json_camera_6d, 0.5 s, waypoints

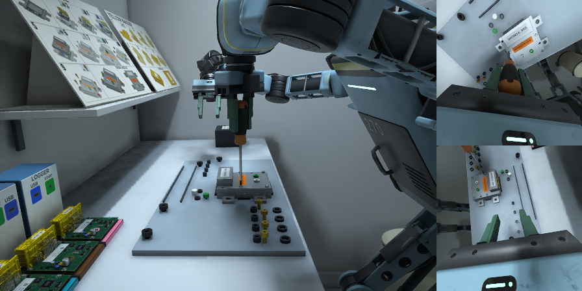R -29 -99 966, -2 88 -47, -100 1 7, 42. L 51 -46 704, 3 97 23, 76 -17 63, 33. Base. Camera 308, -4 -97 -23
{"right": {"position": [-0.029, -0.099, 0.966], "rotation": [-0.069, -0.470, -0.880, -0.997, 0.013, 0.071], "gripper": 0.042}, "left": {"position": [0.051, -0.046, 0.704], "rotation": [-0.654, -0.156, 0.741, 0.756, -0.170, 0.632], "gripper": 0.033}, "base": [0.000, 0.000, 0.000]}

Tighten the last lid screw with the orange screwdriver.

{"right": {"position": [-0.029, -0.099, 0.966], "rotation": [-0.067, -0.470, -0.880, -0.998, 0.014, 0.069], "gripper": 0.042}, "left": {"position": [0.050, -0.043, 0.704], "rotation": [0.386, -0.217, 0.897, 0.922, 0.067, -0.380], "gripper": 0.000}, "base": [0.000, 0.000, 0.000]}
